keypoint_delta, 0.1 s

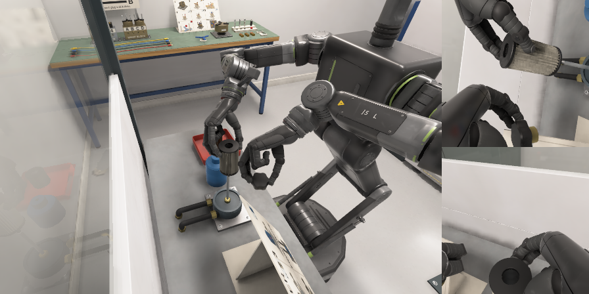R 20 432 479, 28 80 -53, -89 2 -45, 49, tips 14 13 124, 24 78 125, 6 78 126, -10 43 56, -22 42 51. L 96 436 379, -12 84 -53, 98 0 -22, 35, tips 14 -20 124, 24 -70 125, 6 -71 125, -10 -43 56, -22 -42 51. Base. Camera 709, 0 66 75, 100 0 0

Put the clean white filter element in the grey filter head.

R501503499485501495511501508t501517497i499491499m500492498r500500500l500500500 L500500500486500503514500497t504468490i498516495m500515495r500500500l500500500 B500500500
